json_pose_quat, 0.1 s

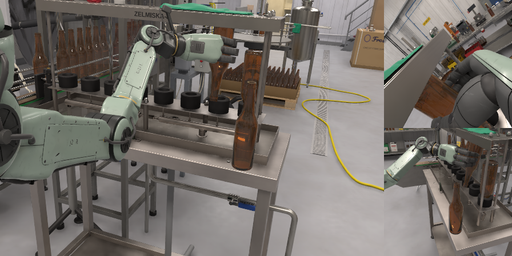R 740 580 333, 79 59 -19, 60 -80 2, 60, tips 20 13 149, 27 92 150, 5 93 150, -16 92 145. Camera 158 -426 498, 41 84 -36, 91 -42 6
{"arm": {"position": [0.740, 0.580, 0.333], "rotation": [0.194, -0.731, -0.252, -0.604], "gripper": 0.060, "thumb": [0.020, 0.013, 0.149], "index": [0.027, 0.092, 0.150], "middle": [0.005, 0.093, 0.150], "ring": [-0.016, 0.092, 0.145]}}

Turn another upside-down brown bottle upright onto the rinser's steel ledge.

{"arm": {"position": [0.734, 0.575, 0.322], "rotation": [0.184, -0.746, -0.260, -0.585], "gripper": 0.046, "thumb": [0.022, 0.035, 0.146], "index": [0.027, 0.080, 0.149], "middle": [0.006, 0.085, 0.149], "ring": [-0.016, 0.090, 0.145]}}
